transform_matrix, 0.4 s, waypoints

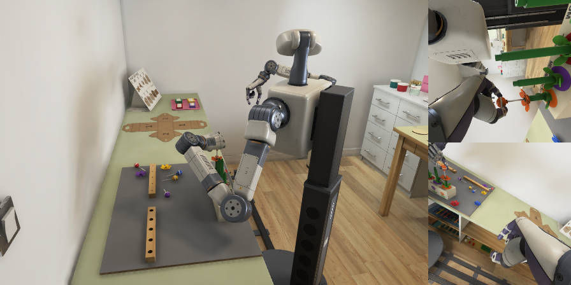R 431 -330 276, -14 14 -98, 70 71 0, 17, tips 15 24 125, 15 70 125, 6 43 74, -10 40 66, -21 39 60. L 327 168 205, 45 -73 -51, 76 61 -20, 11, tips 15 -30 124, 16 -66 125, 6 -45 64, -10 -42 57, -22 -42 51. Base. Camera -429 1215 806, 54 -74 -41, -80 -60 1
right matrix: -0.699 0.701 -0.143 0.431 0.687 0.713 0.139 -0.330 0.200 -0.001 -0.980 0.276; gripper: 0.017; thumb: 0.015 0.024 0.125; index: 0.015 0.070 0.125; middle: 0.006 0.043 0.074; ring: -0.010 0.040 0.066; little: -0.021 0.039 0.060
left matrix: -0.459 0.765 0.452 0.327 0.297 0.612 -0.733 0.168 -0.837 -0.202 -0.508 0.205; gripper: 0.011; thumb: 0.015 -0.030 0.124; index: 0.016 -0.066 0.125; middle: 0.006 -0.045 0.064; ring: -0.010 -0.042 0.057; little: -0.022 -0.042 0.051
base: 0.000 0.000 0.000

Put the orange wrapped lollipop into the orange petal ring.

right matrix: -0.699 0.701 -0.143 0.431 0.687 0.713 0.139 -0.330 0.200 -0.001 -0.980 0.275; gripper: 0.018; thumb: 0.015 0.024 0.124; ring: -0.010 0.040 0.064; little: -0.022 0.040 0.059
left matrix: -0.459 0.765 0.452 0.327 0.298 0.612 -0.733 0.167 -0.837 -0.202 -0.509 0.191; gripper: 0.000; thumb: 0.016 -0.037 0.123; index: 0.016 -0.060 0.124; little: -0.021 -0.042 0.051
